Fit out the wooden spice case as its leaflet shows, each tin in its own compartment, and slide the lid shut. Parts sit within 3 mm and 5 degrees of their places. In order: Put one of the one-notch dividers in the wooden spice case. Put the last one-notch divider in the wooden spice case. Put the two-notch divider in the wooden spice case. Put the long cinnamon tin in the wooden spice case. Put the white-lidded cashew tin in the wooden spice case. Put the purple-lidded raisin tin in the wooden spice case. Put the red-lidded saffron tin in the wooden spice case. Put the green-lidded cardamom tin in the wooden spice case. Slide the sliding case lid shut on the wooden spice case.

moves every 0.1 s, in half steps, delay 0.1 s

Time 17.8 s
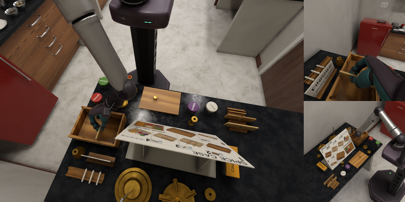C564 R445651289489586450403501523001t515537624i524553625m506554625r490542556l478542551e446538352

R496534498
R499542502
R499544502
R501544503
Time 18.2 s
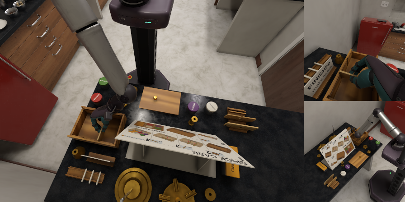C564 R445658289489586450403501523001t515537624i524553625m506554625r490542556l478542551e447543350

R499538502
R499528502
R499520502
hold
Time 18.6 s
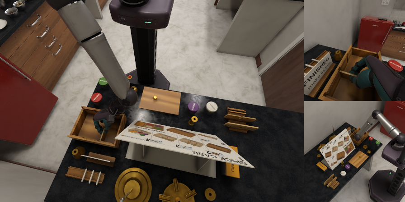C564 R445664289489586450403501523001t515537624i524553625m506554625r490542556l478542551e447548348

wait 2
Rt500510497i498494498m500495498r500501499
R499500502t500503499i499498499m500498499r500501500
R499498502t500499500i500501500m500501500r500499500
R499496502t500497500i500503500m500503500r500499500
R499492502t500495500i500505500m500505500
